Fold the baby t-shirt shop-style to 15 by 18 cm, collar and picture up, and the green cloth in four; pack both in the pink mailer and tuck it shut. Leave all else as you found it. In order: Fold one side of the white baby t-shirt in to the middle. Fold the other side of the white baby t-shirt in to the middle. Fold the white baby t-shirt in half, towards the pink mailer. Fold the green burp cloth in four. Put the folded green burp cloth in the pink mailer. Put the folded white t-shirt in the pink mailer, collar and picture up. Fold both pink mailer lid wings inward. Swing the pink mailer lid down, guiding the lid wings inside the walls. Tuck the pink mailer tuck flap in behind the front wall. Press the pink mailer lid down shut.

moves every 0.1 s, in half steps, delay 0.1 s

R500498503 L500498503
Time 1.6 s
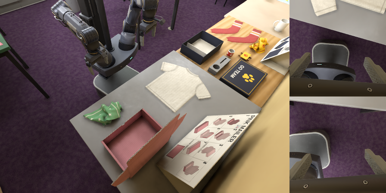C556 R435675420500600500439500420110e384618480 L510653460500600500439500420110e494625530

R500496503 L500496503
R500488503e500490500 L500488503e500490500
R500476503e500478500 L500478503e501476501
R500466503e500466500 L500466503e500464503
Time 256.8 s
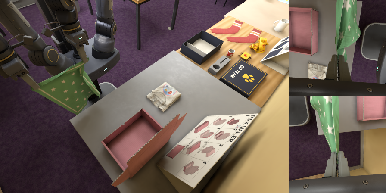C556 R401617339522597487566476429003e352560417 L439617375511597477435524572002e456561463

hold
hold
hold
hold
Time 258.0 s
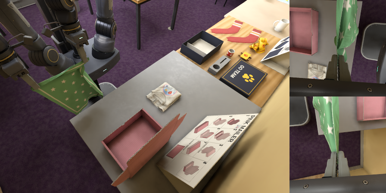C556 R401617339522597487566476429003e352560417 L439617375511597477435524572002e456561463

hold
hold
hold
hold
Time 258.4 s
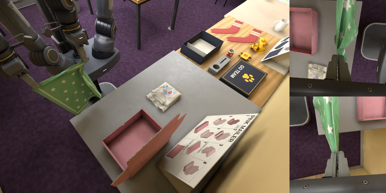C556 R401617339522597487566476429003e352560417 L439617375511597477435524572002e456561463

hold
hold
hold
hold
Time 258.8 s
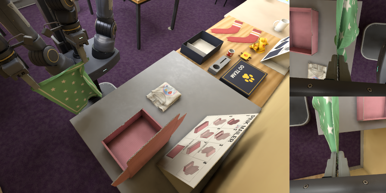C556 R401617339522597487566476429003e352560417 L439617375511597477435524572002e456561463

hold
hold
hold
hold
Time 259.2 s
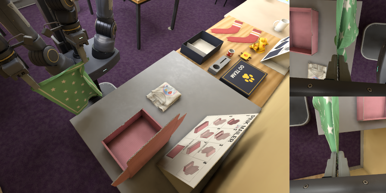C556 R401617339522597487566476429003e352560417 L439617375511597477435524572002e456561463

hold
hold
hold
hold
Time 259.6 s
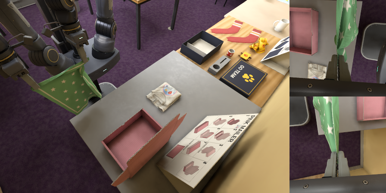C556 R401617339522597487566476429003e352560417 L439617375511597477435524572002e456561463

hold
hold
hold
hold
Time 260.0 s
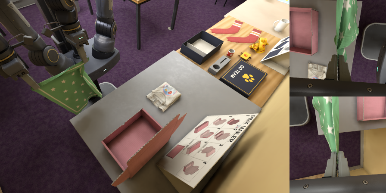C556 R401617339522597487566476429003e352560417 L439617375511597477435524572002e456561463

hold
hold
hold
R497494500504500504500 L503496503504500501500
R496490499507500507500 L504490504509500506500
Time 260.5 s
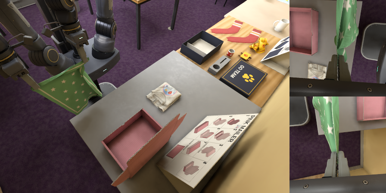C556 R400617340522597487566476429003e352560417 L439617375511597478435524572002e456561463

R496484496509502508500 L506484506511500508500
R494480494509502511500 L507480507511500508500
R493482496509502511500 L507482507510500507500
R493486496507502510500 L509486506510498507500
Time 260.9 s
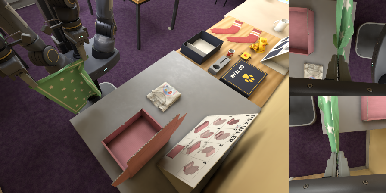C556 R400614339516599494567485427003e351560411 L439614375504599484434515573002e457561461

R493492496504502507500
L507498507
hold
R493500499
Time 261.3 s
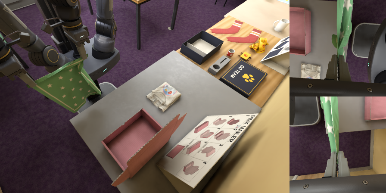C556 R400612339513599498567489427003e350560406 L439612375501599486433511574002e457562459

hold
hold
hold
hold
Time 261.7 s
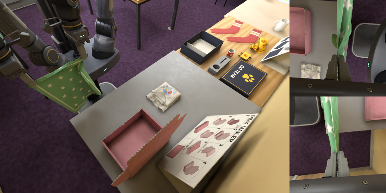C556 R400612339513599498567489427003e350560406 L439612375501599486433511574002e457562459

hold
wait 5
R496490499491502497500 L507508504498498493500
R497480500486504495500 L503514503494498486500
R500468506483504492500 L499520501490498482500
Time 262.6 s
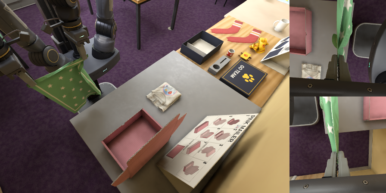C556 R400611339515599495567486427003e351560408 L439613375503599485433513573002e457562459

R504462507481504490500 L496524499488496483500
R509458508477502492500e512500556 L494528494484498485500
R511456511474500495500e514502561 L491528492484498485500
R512452514473500496500 L489528492481498485500
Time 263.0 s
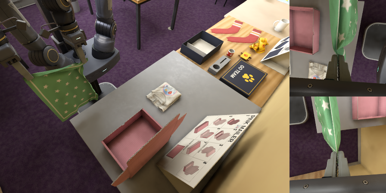C556 R402604340521596481565472429003e352560418 L438618374515596476434528570002e455561462

R513452515472500495500 L487528490481498485500
R510462513472500495500 L489522492481500485500
R509472508474500495500 L491514494483500486500
R504484504484500496500 L496508499
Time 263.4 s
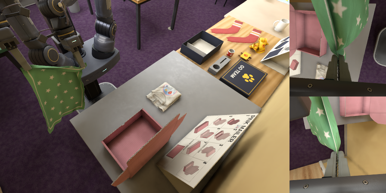C556 R404595343524590463564457436003e354561430 L435623371525590464437543565002e452560463

R500492503493500499500
hold
hold
hold
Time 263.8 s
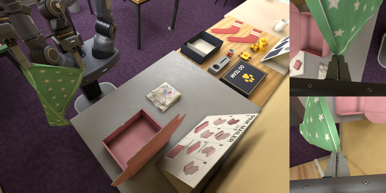C556 R404594343525588459563453438003e353562434 L435623371526588461438546563002e451560464

hold
hold
hold
hold
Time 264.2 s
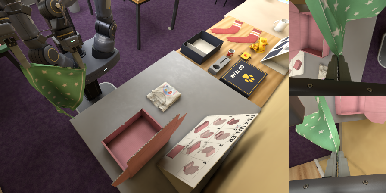C556 R404594343525588459563453438003e353562434 L435623371526588461438546563002e451560464

hold
hold
hold
hold
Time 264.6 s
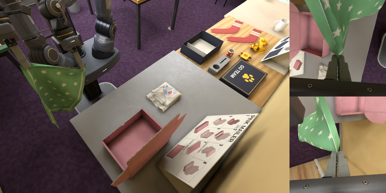C556 R404594343525588459563453438003e353562434 L435623371526588461438546563002e451560464

hold
hold
hold
hold
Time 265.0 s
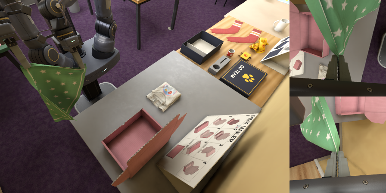C556 R404594343525588459563453438003e353562434 L435623371526588461438546563002e451560464

hold
hold
hold
hold
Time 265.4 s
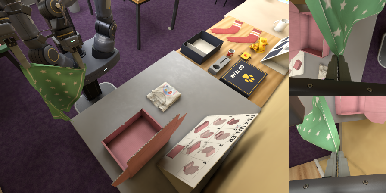C556 R404594343525588459563453438003e353562434 L435623371526588461438546563002e451560464

hold
hold
hold
hold
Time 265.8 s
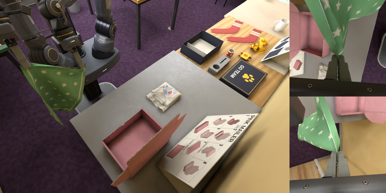C556 R404594343525588459563453438003e353562434 L435623371526588461438546563002e451560464

hold
hold
hold
hold
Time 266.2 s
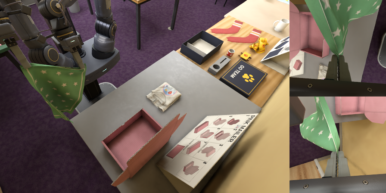C556 R404594343525588459563453438003e353562434 L435623371526588461438546563002e451560464

hold
hold
hold
hold
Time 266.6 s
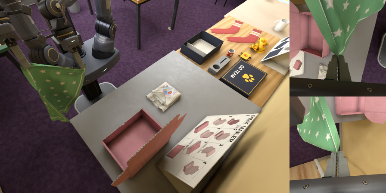C556 R404594343525588459563453438003e353562434 L435623371526588461438546563002e451560464

hold
hold
hold
hold
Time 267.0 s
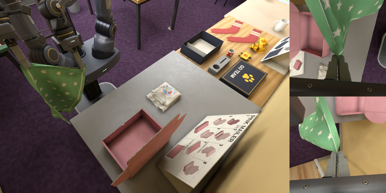C556 R404594343525588459563453438003e353562434 L435623371526588461438546563002e451560464

hold
hold
hold
hold
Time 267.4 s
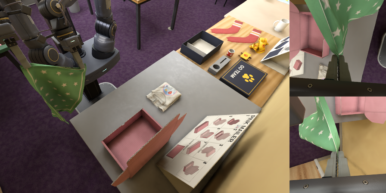C556 R404594343525588459563453438003e353562434 L435623371526588461438546563002e451560464

hold
hold
hold
hold
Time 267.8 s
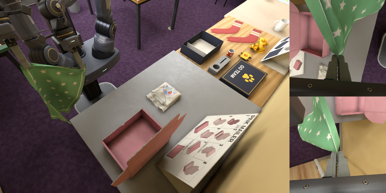C556 R404594343525588459563453438003e353562434 L435623371526588461438546563002e451560464

hold
hold
hold
hold
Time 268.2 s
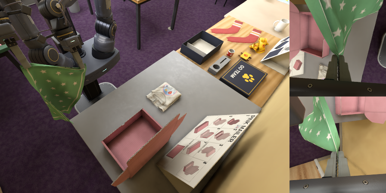C556 R404594343525588459563453438003e353562434 L435623371526588461438546563002e451560464

R497506500504500501500 L503500506506500500500
R494518497510502504500 L506496508511500503500
R489532494514502505500 L509490511514500503500
R486540495514502505500 L510486513514500503500
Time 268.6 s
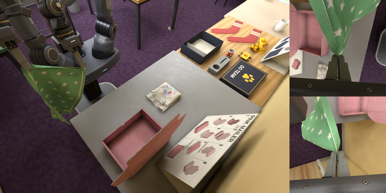C556 R404596343524589462564456437003e353562432 L435623372526590464438544565002e452560464

R484544496513500504500e504494482 L509484514514500503500
R487544496511500506500e505494483 L507482515516500504500
R490542499511500506500 L504484513513500504500
R493542502510500504500 L503486511510500504500
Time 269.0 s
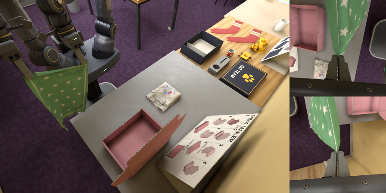C556 R401606341519594471565465432003e354561428 L437619374523594475437534570002e453560462

R493540502510502504500 L502488510509500506500
R493536502510502504500 L503488508509500506500
R494530503510500504500 L502492507509500506500
R496522501507500504500 L500494506507500504500
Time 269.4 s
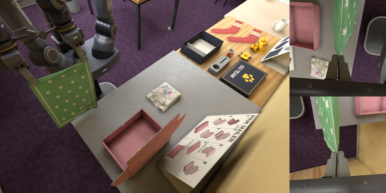C556 R400614341517596478565473429003e353560424 L438617376520596481436527572002e453561461

R497510503
R500502503501500501500 L500496503501500501500
hold
hold
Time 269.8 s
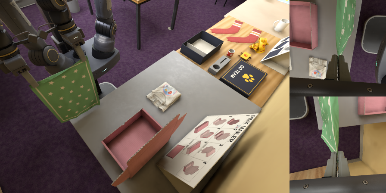C556 R399616341515597481566476429003e353560421 L438616376518597484435524572002e453561460

hold
hold
hold
hold
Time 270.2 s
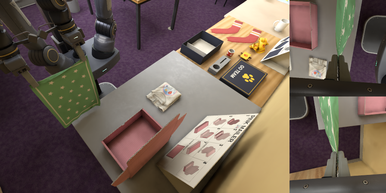C556 R399616341515597481566476429003e353560421 L438616376518597484435524572002e453561460

hold
hold
hold
hold
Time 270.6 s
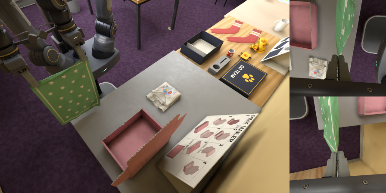C556 R399616341515597481566476429003e353560421 L438616376518597484435524572002e453561460

hold
hold
hold
hold
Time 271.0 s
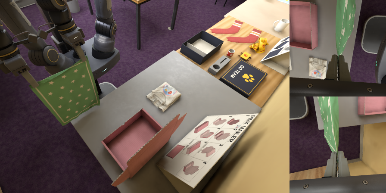C556 R399616341515597481566476429003e353560421 L438616376518597484435524572002e453561460

hold
hold
hold
hold
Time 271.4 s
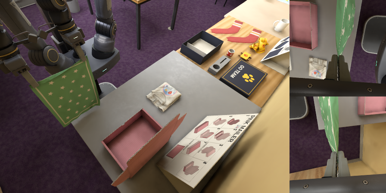C556 R399616341515597481566476429003e353560421 L438616376518597483435524572002e453561460

hold
hold
hold
hold
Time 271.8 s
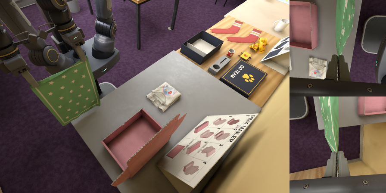C556 R399616341515597481566476429003e353560421 L438616376518597484435524572002e453561460

hold
hold
hold
hold
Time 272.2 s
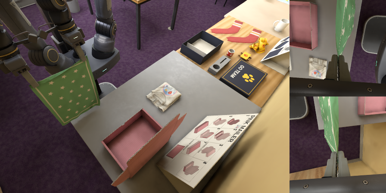C556 R399616341515597481566476429003e353560421 L438616376518597484435524572002e453561460

hold
hold
hold
hold
